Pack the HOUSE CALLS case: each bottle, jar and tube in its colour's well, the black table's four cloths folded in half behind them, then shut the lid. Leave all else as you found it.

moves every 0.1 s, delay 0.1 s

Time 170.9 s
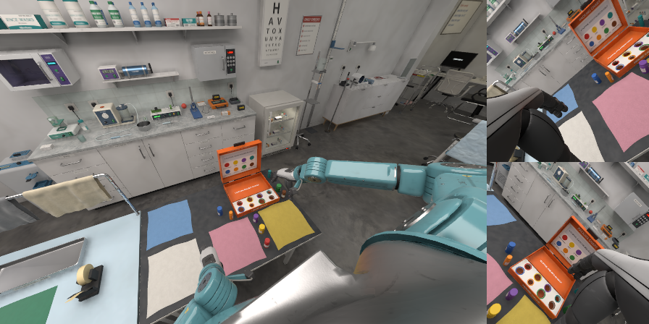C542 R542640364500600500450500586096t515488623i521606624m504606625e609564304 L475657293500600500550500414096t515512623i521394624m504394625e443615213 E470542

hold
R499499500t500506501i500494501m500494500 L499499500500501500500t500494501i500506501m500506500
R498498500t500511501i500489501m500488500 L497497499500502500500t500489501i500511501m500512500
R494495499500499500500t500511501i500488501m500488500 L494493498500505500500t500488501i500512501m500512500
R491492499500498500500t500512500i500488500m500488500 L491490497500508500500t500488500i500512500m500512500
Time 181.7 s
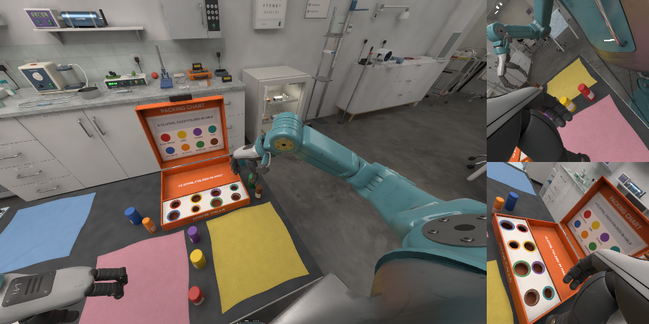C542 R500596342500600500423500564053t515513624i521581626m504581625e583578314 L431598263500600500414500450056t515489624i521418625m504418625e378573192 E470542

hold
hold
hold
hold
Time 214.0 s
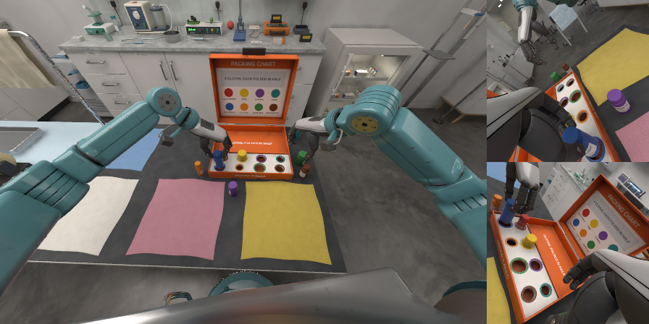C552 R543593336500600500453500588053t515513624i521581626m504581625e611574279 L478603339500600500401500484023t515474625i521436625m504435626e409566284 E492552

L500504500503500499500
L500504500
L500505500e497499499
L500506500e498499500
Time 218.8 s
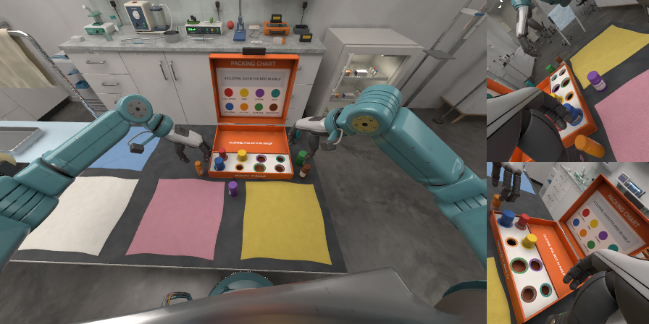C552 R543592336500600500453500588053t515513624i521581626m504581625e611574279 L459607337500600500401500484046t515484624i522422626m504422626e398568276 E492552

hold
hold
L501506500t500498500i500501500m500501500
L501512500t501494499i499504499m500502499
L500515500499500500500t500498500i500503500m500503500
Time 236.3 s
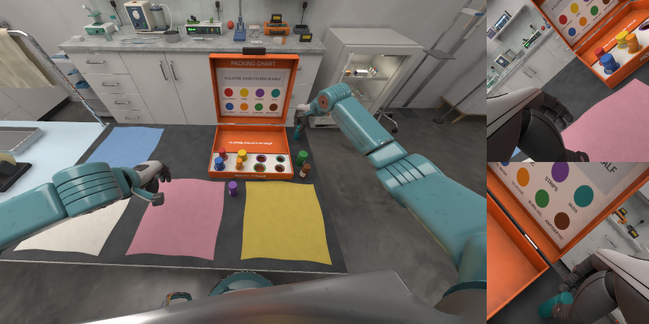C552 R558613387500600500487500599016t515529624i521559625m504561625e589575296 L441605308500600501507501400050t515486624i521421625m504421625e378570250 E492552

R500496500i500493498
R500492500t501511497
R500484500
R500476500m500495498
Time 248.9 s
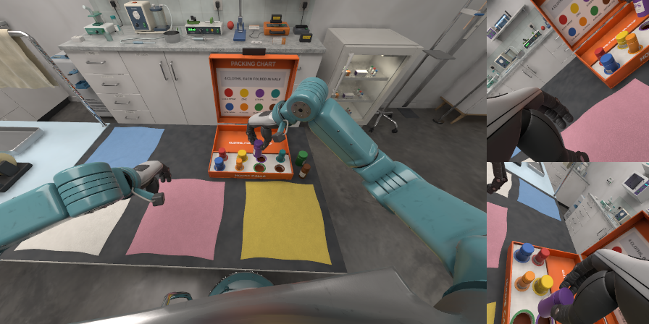C552 R513596346499600500430499571022t515527624i521564625m504564626e585580295 L441605308500600501507501400050t515486624i521421625m504421625e378570250 E492552

R505522506
R500519501t500511497i500493498m500495498
R499512500t500509497i500494498
Rt500509498
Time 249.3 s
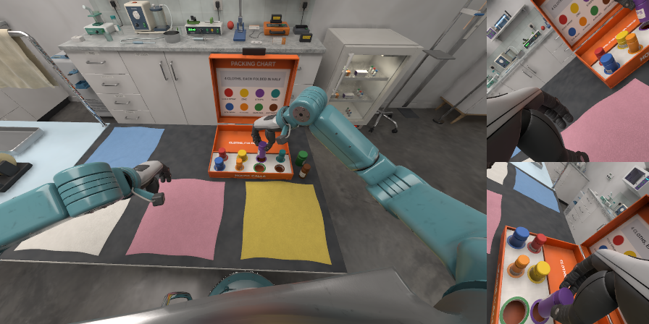C552 R516603350500600500430500572022t515527624i521564625m504564626e586582293 L441605308500600501507501400050t515486624i521421625m504421625e378570250 E492552

R500502500t500510498m500496499
R500500500
hold
hold
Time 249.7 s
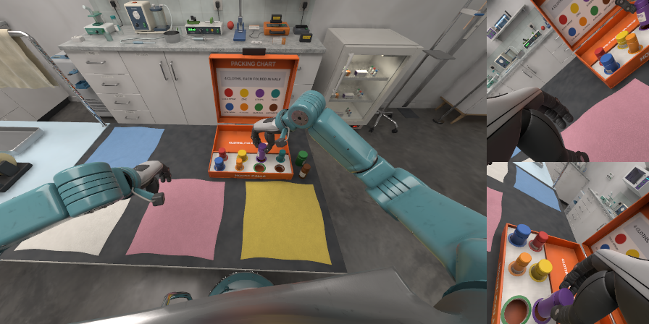C552 R516605350500600500430500572022t515526624i521564625m504563626e587583292 L441605308500600501507501400050t515486624i521421625m504421625e378570250 E492552

R500501500501500500500
R501503500502500500500
R501504500502500500500
R501505500502500500500
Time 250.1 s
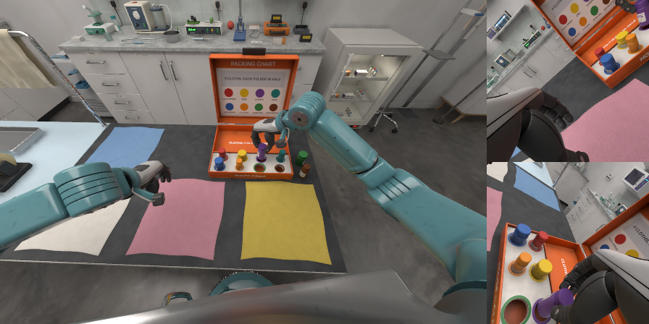C552 R516605350500600502430499572022t515526624i521564625m504563626e587583292 L441605308500600501507501400050t515486624i521421625m504421625e378570250 E492552

R501505500
R501506500
R500506500
R500506500
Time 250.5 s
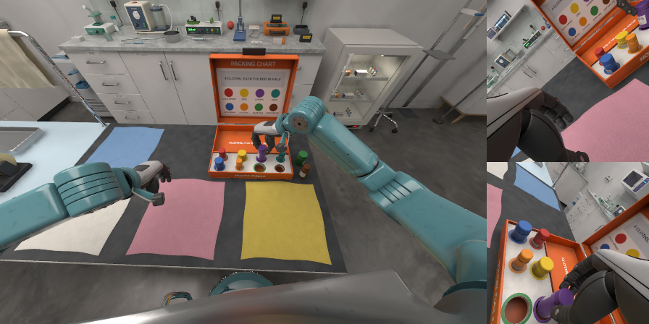C552 R516608350500600504430497572022t515526624i521564625m504563626e588584290 L441605308500600501507501400050t515486624i521421625m504421625e378570250 E492552

R500506500
R500506500
R500505500
R500505500
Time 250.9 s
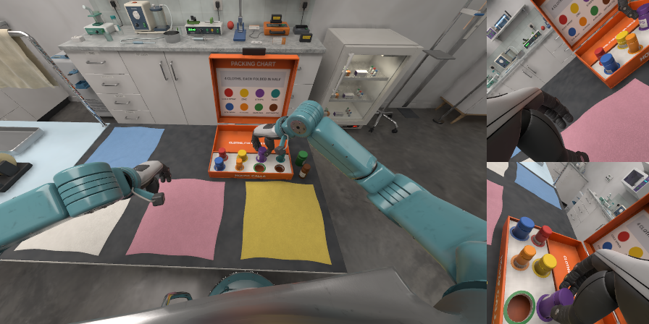C552 R516610350500600504431498572022t515526624i521564625m504563626e588585290 L441605308500600501507501400050t515486624i521421625m504421625e378570250 E492552

R500506500
R500506500
R500505500
R500505500
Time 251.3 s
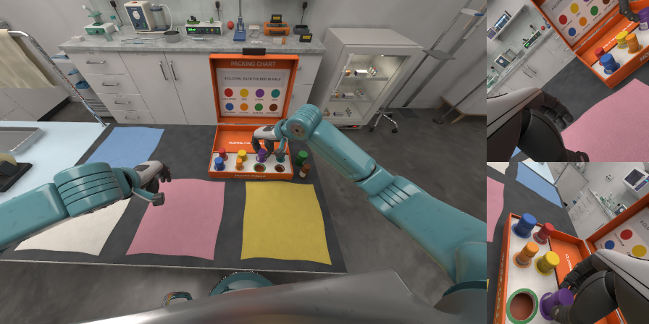C552 R516613350500600503430498572022t515526624i521564625m504563626e588586289 L441605308500600501507501400050t515486624i521421625m504421625e378570250 E492552

R500506500
R500506500
hold
hold
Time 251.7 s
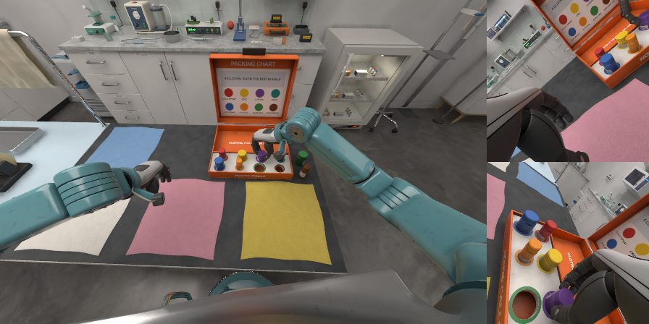C552 R516615350500600504430497572022t515526624i521564625m504563626e588587288 L441605308500600501507501400050t515486624i521421625m504421625e378570250 E492552

Rt501508498i500496499
Rt500503500i500499500m500499500
Rt500499500i500501500m500501500
Rt500499500i500501500m500502500
Rt500498500i500502500m500502500
Rt500498500i500502500m500503500
Rt500494500i500506500m500507500
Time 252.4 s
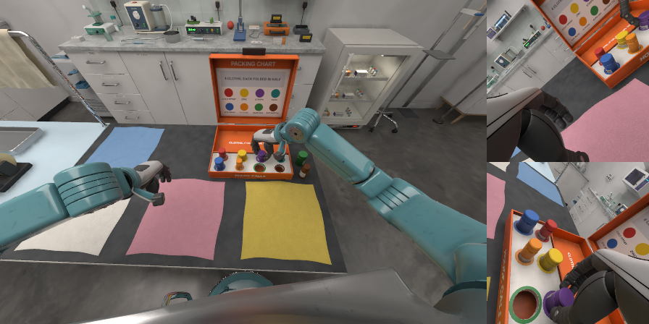C552 R516615350500600504430498572027t515524625i521566625m504566626e588587288 L441605308500600501507501400050t515486624i521421625m504421625e378570250 E492552

Rt500493500i500509500m500510500
Rt500496499i500507500m500508499
Rt500498500m500504499
hold
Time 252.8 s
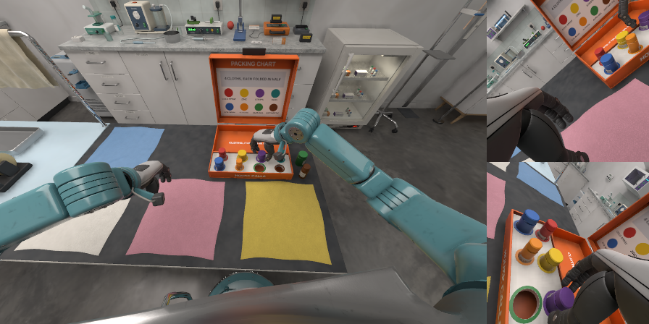C552 R516615350500600503430498572042t515518624i521574625m504575625e588587288 L441605308500600501507501400050t515486624i521421625m504421625e378570250 E492552

hold
Rt500501500
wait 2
R500496500t500499500i500501500m500501500
R500491500
R500483500e502491507
R501475500
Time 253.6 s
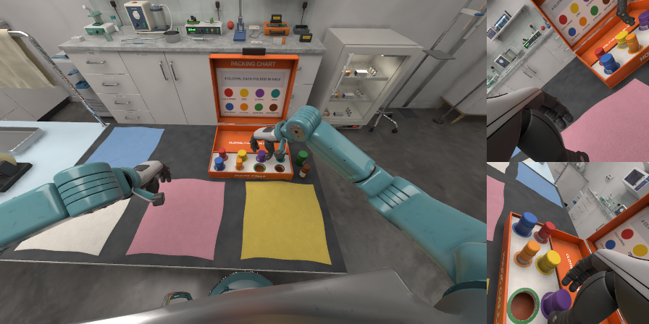C552 R516613350500600504431498572043t515518624i522576625m504577625e588586288 L441605308500600501507501400050t515486624i521421625m504421625e378570250 E492552

R505471498500497500500
R511473496499494500500
R520484492499490500500
R528496489499486500500
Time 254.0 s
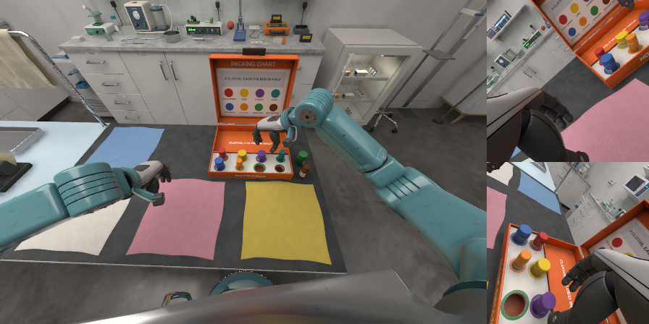C552 R520601349500600503426498568044t515517624i522576625m504577625e590581292 L441605308500600501507501400050t515486624i521421625m504421625e378570250 E492552

R532503488499483500500
R532503488499483500500
R532503488499483500500
R532503488499483500500
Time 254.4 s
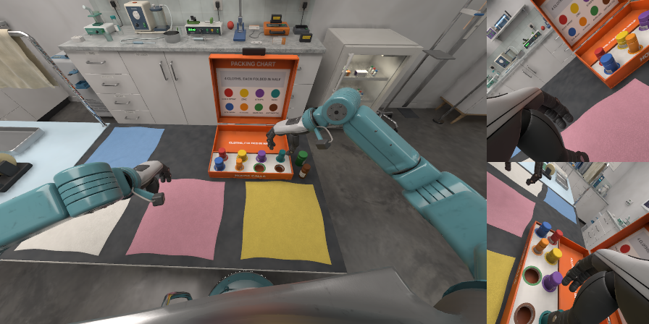C552 R533602344499600503412498548044t515517624i522576625m504577625e602578286 L441605308500600501507501400050t515486624i521421625m504421625e378570250 E492552

R532503488498484499500
R532503487498484499500
R532503488499483500500
R530505488499484500500
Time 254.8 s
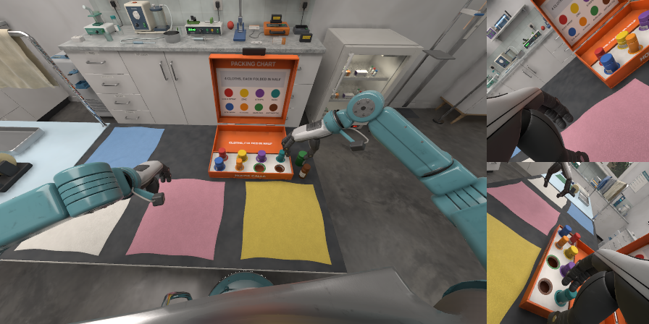C552 R546603338499600501403499526044t515517624i522576625m504577625e611574280 L441605308500600501507501400050t515486624i521421625m504421625e378570250 E492552

R522509491499488499500
R513514495499493499500
R505513498
R501511500
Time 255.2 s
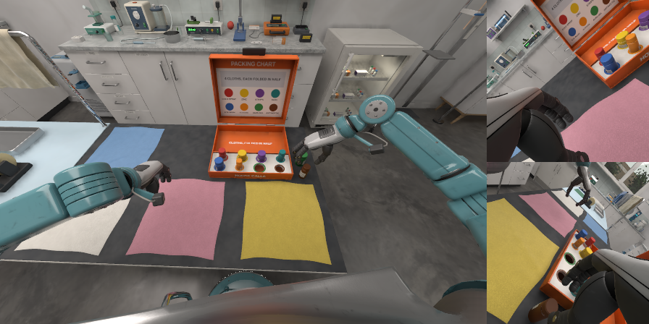C552 R555607335500600500401500511044t515517624i522576625m504577625e615572276 L441605308500600501507501400050t515486624i521421625m504421625e378570250 E492552

R500506500500500500500
hold
hold
hold
R500506500t500501500m500499500
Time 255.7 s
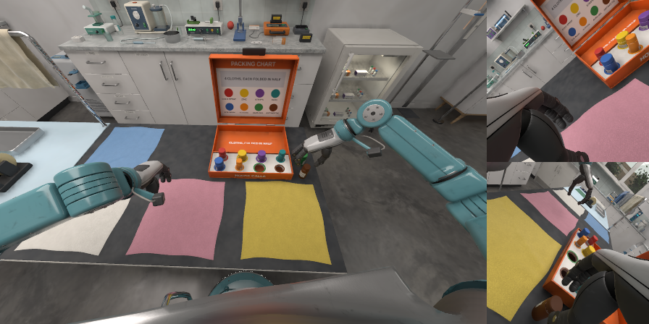C552 R555610335500600500401500511044t515517624i522576625m504577625e615573276 L441605308500600501507501400050t515486624i521421625m504421625e378570250 E492552

R501512500
R501515500
R501514500
R500508500
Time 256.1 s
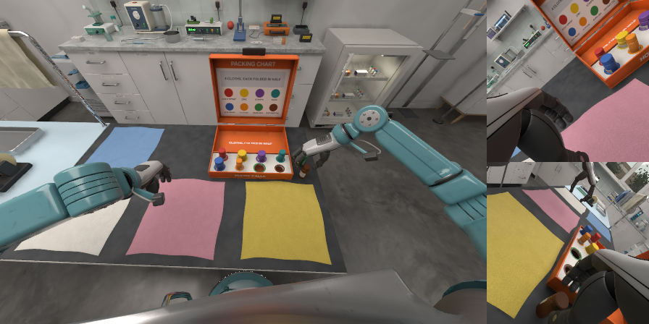C552 R555614335500600500401500511042t515518624i522576625m504576625e614574275 L441605308500600501507501400050t515486624i521421625m504421625e378570250 E492552

hold
hold
R500500500t500503500i500497500m500498500
Rt500505500i500495500m500495500
Rt500505500
